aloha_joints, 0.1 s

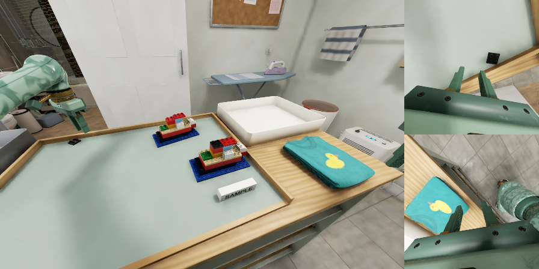R joints 128 52 -94 90 -124 130 73, 557 -318 137, 0 -1 -100, -99 -16 0, 42. L joints 119 76 -88 61 134 -131 30, 486 637 80, 0 0 -100, 6 100 0, 34. Torso joints 180. Base. Head 20 35. Camera 224 31 369, 77 28 -57, 34 -94 0
[2.079, 1.321, -1.536, 1.067, 2.335, -2.290, 0.517, 0.31, 2.233, 0.908, -1.639, 1.567, -2.160, 2.267, 1.273, 0.39, 0.180, 0.000, 0.000, 0.000, 0.352, 0.610]

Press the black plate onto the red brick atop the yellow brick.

[2.053, 1.340, -1.512, 0.929, 2.270, -2.260, 0.425, 0.31, 2.233, 0.908, -1.640, 1.566, -2.160, 2.266, 1.272, 0.39, 0.180, 0.000, 0.000, 0.000, 0.351, 0.610]
